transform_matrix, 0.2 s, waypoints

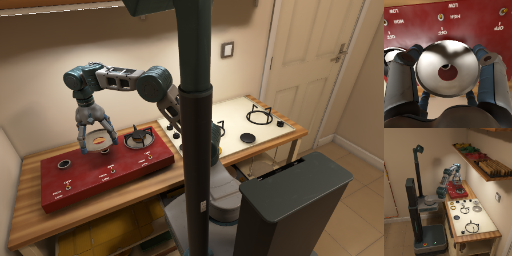R 516 331 151, -1 -1 -100, 72 69 -1, 149, tips 0 -85 159, 84 0 160, 0 84 160, -84 0 160. Base. Camera -341 304 711, 74 -35 -57, -45 -89 -3
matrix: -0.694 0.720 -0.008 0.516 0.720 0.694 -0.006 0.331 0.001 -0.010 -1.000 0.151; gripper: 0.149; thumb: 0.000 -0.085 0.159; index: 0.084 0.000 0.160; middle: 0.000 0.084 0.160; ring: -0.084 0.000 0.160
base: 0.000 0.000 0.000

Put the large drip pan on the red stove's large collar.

matrix: -0.695 0.719 -0.003 0.513 0.719 0.695 0.000 0.391 0.002 -0.002 -1.000 0.139; gripper: 0.134; thumb: 0.001 -0.030 0.159; index: 0.005 0.001 0.149; middle: 0.004 0.011 0.152; ring: -0.007 0.001 0.151
